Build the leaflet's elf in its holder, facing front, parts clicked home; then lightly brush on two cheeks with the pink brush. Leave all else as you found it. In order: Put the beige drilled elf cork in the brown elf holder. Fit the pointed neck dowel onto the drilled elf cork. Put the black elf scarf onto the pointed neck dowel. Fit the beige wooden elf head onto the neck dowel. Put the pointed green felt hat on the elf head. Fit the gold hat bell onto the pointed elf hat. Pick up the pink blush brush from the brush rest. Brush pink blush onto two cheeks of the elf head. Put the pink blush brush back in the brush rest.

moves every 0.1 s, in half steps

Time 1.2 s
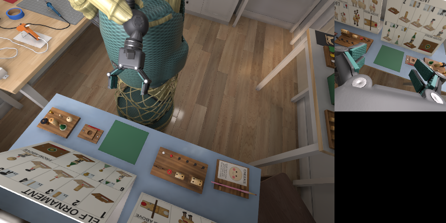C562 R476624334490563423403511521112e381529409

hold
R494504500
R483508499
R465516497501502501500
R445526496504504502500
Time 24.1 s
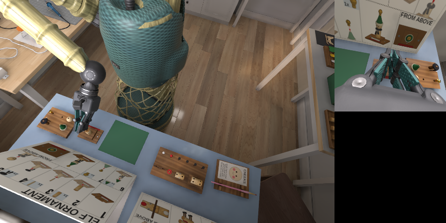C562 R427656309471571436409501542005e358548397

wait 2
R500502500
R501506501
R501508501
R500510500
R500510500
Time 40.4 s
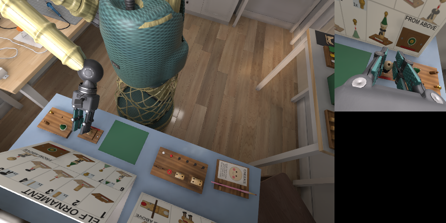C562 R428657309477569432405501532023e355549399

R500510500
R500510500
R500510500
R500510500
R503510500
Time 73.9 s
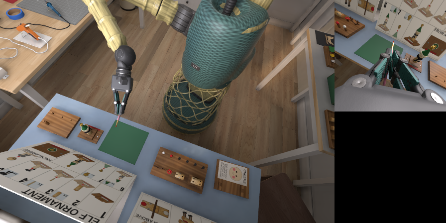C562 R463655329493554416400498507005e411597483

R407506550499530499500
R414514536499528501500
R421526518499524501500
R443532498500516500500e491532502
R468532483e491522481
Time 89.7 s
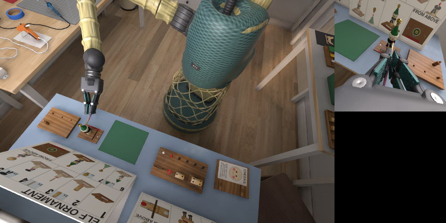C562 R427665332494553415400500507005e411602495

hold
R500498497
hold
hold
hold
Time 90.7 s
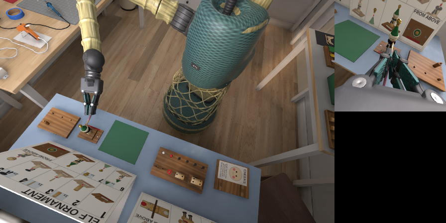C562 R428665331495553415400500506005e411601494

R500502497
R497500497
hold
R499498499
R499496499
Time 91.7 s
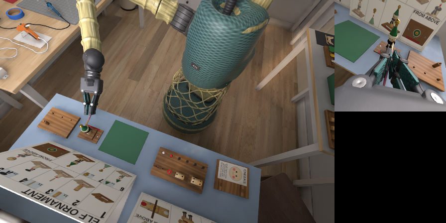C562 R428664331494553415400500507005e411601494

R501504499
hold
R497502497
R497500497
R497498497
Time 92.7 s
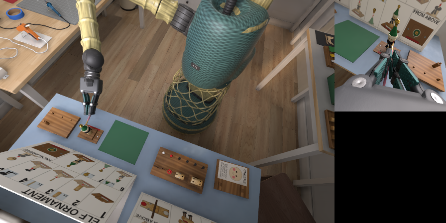C562 R427664331495553415400500506005e411601494

R506500500
R504504499
hold
R500502497
R499502499
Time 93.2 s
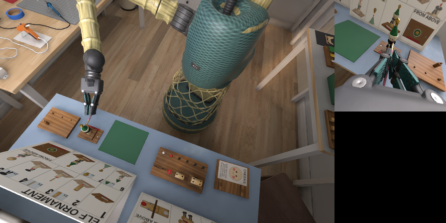C562 R428665331494553415400500506005e411602494

R497502497
R497498497
R499496499
R500494500
R503494500
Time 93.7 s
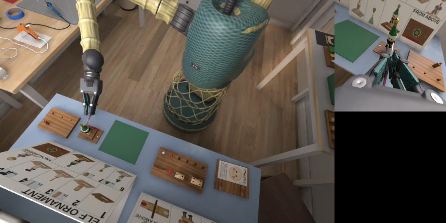C562 R427665331495553415400500506005e411601494

R504498502
R506500500
R506500500
R504502499
hold
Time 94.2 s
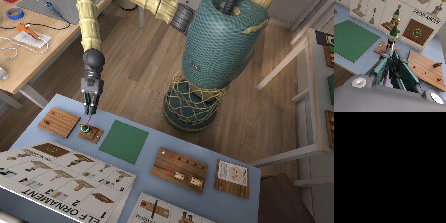C562 R428665331494553415400500507005e411601494

R500504497
hold
R497500497
hold
R499496499
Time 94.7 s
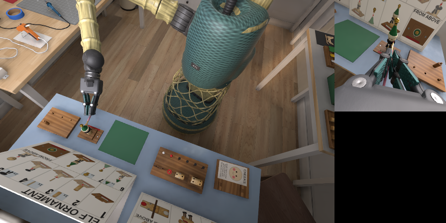C562 R427665331495553415400500506005e411601494

R500496500
R503496500
hold
R504498502
R506500500
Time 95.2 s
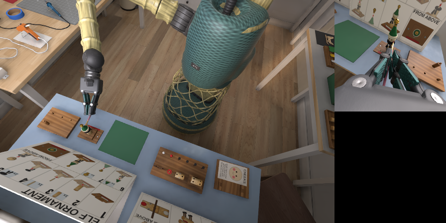C562 R427664331495553415400500506005e411601494

R504502499
R503504497
R500504497
R499502499
R497500497
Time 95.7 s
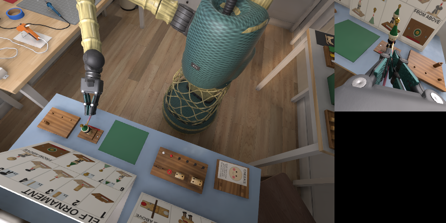C562 R428665331495553415400500506005e411602494

R497498497
R499496499
R501494501
R503494500
R504498502
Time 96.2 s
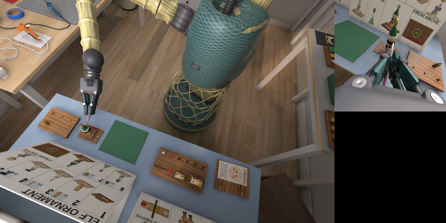C562 R427664331494553415400500506005e411601494

R506500500
hold
R503502497
R501504499
hold
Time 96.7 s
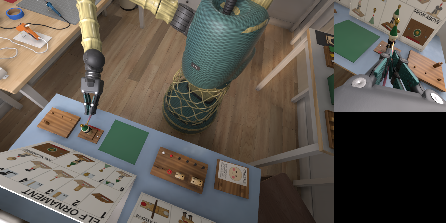C562 R428665331494553415400500507005e411601494

R500502497
R497500497
R497498497
R499496499
R500494500
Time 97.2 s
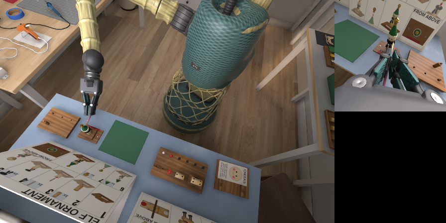C562 R427665331495553415400500506005e411601493

R503494500
R504498502
hold
hold
hold
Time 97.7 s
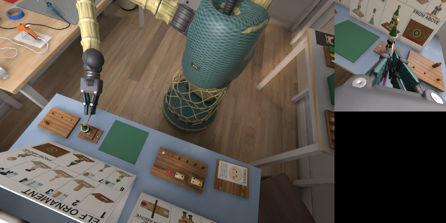C562 R427664331495553415400500506005e411601494

R503498500
R506500500
R507502502
R506502500
R504502499
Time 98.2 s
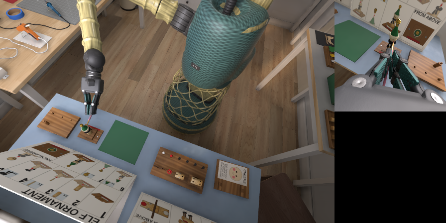C562 R428665331495553415400500506005e411601494

hold
hold
R499500499
R497498497
R499496499
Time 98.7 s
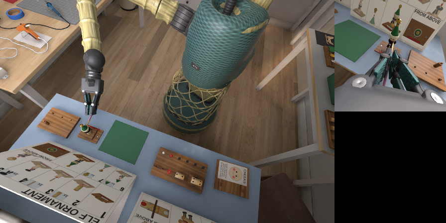C562 R428665331495553415400500506005e411601494

R500496500
R501496501
R504498502
R506500500
R504502499
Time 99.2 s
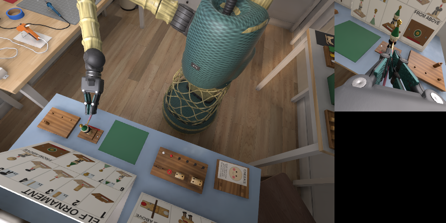C562 R429664331495553415400500506005e411601494

hold
R501502499
R500502497
R497502497
R497500497
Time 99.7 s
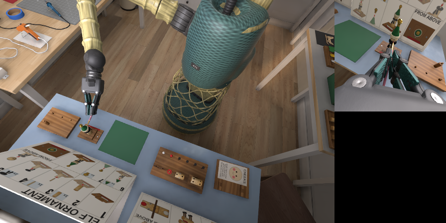C562 R428665331495553415400500506005e411601494

R499498499
R499494499
R500494500
R503496500
R506498500
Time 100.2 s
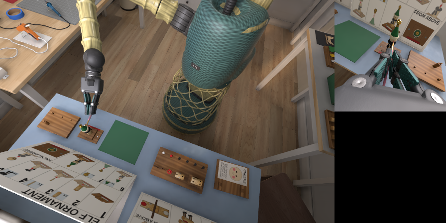C562 R428664331495553415400500506005e411601494

R506500500
R503502500
R503504500
R501504499
R499502499
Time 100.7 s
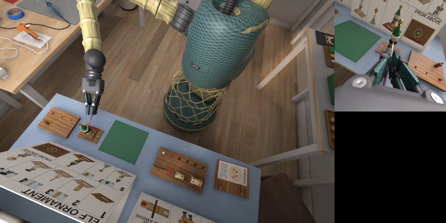C562 R429665331495553415400500506005e411602494

R497500497
R497498497
hold
R499496499
R500494500
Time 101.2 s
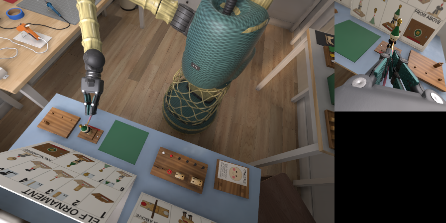C562 R428665331495553415400500506005e411601494

hold
R503498500
R503500500
hold
hold
hold
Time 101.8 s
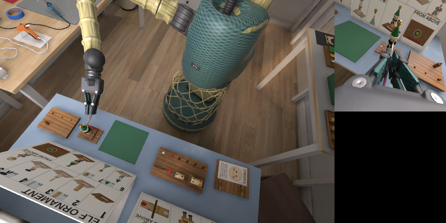C562 R428664331495553415400500506005e411601494

hold
R502500511
R505498526
R511482541
R522466545501498499500
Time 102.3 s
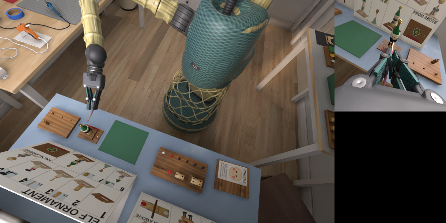C562 R430662338495552415400500506005e412601500

R552464518503490500500
R581472482504482502500
R595486456504478502500
R597492449501476501500
R597494449501476501500
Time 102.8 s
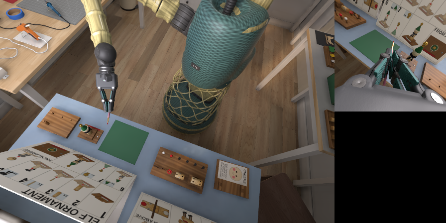C562 R452657331509555417401499489005e414590491

R596494447501476501500
R597494446503476503500e516452409
R596496447504476502500e522450406
R596496447503476500500e531444404
R596494447501476501500e542434401
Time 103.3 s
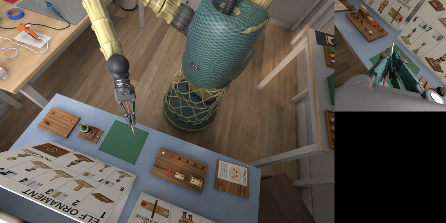C562 R476655318525557422405498469005e420576466

R594494449501476501500e554432402
R594494449501476501500e533472409
R596494447501476501500e503524418
R594498449503476500500e486554420
R594496449501476501500e485564419
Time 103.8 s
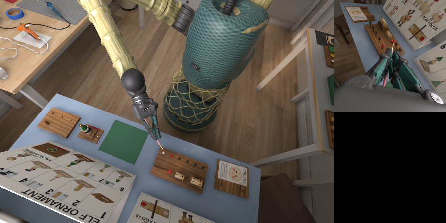C562 R505654302542560432416497446005e426573441

R596494447501476501500
R597496449501476501500
R594496449501476501500
R594494449503478500500
R594494449503478500500
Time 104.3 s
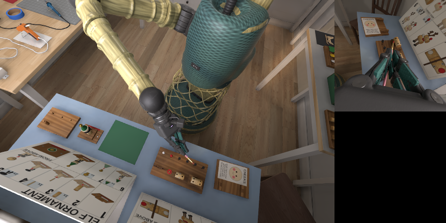C562 R529653289553562443428497430005e427589416

R596496447500476500500
R596496447500476500500e542548407
R596496447501478501500e550538410
R595494450501478501500e556542410
R594496449501478501500
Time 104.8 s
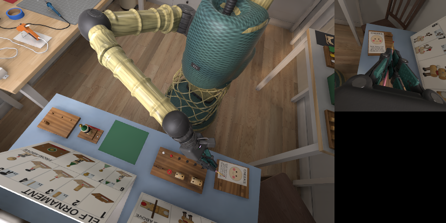C562 R558651274565564459448498415005e440602390

R594496449501478501500
R595496450501478501500
R594496449501478501500
R594500449501478501500e591536422
R593508450501478501500e595534429
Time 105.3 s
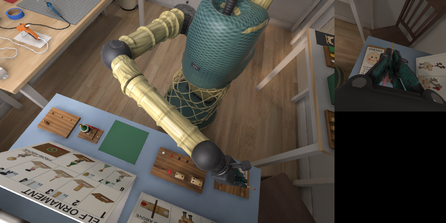C562 R584651259571566476468500405005e462614367

R577532459501482501500e582542441
R555558471500488500500e558550457
R527560486499494499500e526538481
R509550495e506526495
R500530500e497516500
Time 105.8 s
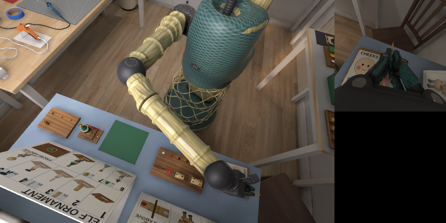C562 R594663254573566482476500403005e475625357

R499516501e499508499
Re499506499
hold
hold
hold
hold
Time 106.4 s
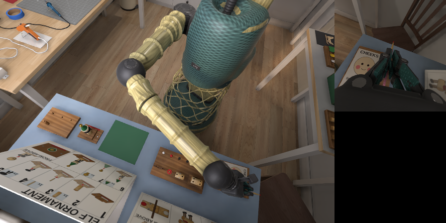C562 R594665254573567482476500403005e475626357

R500510500501500501500
R499520501
R500524503
R499522501
R500520500
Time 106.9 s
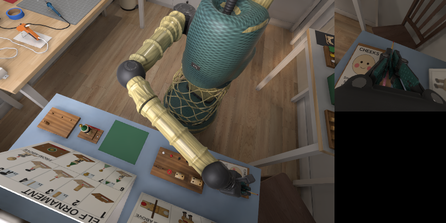C562 R593670254572567482476500403005e475629357

R500516500
R501510501
hold
hold
R500500500500500500524
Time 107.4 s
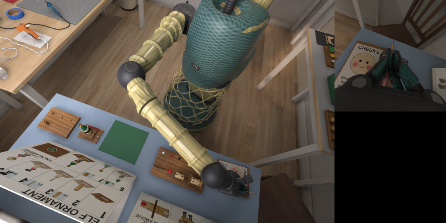C562 R594672254572567482476500403005e475630357

hold
hold
hold
R500496500500500500504
R500486500
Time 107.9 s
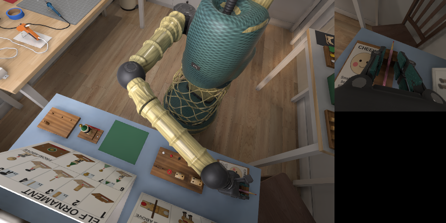C562 R593672254572567482476501403034e475630357

R501472501500500500518
R504452510
R509434524500500500537
R515422543e485440516
R520418555500500500540e484432521
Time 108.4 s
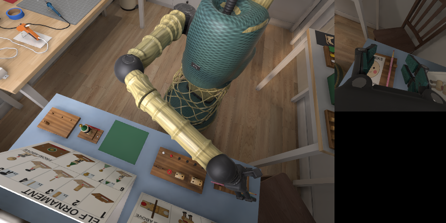C562 R595658260572567482476500403083e473620359

R519424553500500500521e485438522
R515436546500500500518
R511456533
R508472520
R502488509
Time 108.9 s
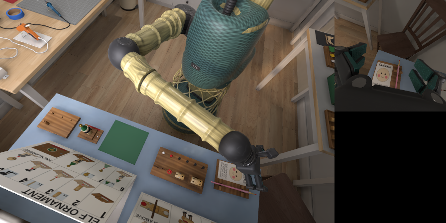C562 R599643270572567482475500403112e470608363

hold
R500500500
hold
hold
hold
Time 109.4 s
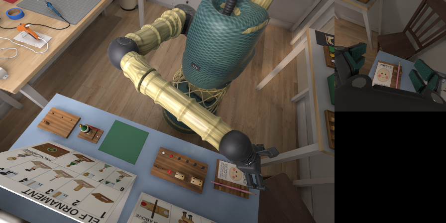C562 R599642271572567482476500403112e470608363

hold
hold
hold
hold
hold
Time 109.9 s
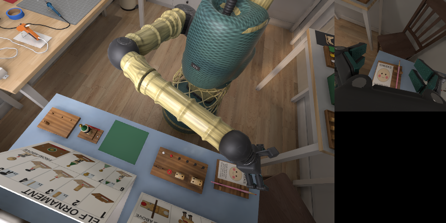C562 R599642271572567482476500403112e470608363

done
